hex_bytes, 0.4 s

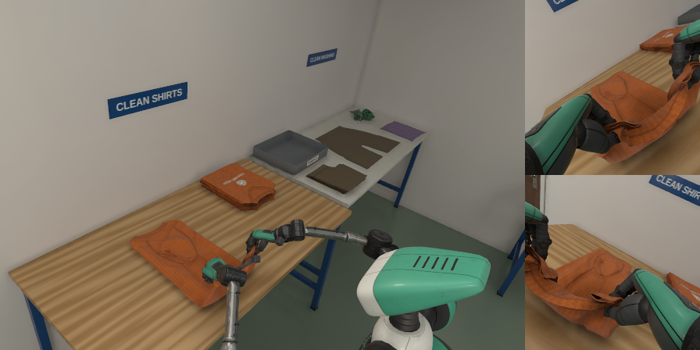R 71 1018 1101, -34 93 -10, -82 -25 51, 0, tips 14 37 126, 21 52 126, 5 51 126, -13 47 122, -28 49 110. L -37 1018 965, 4 95 30, 64 21 -74, 1, tips 15 -35 125, 20 -51 126, 3 -51 126, -13 -48 121, -28 -49 109. Base. Camera 1964, 6 51 86, 99 -11 0

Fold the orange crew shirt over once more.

800800800800800800FEB800800800800800800800800800800800800800800800800800800800800800FFF8008008008008008008008008008008008008008008009FC800800
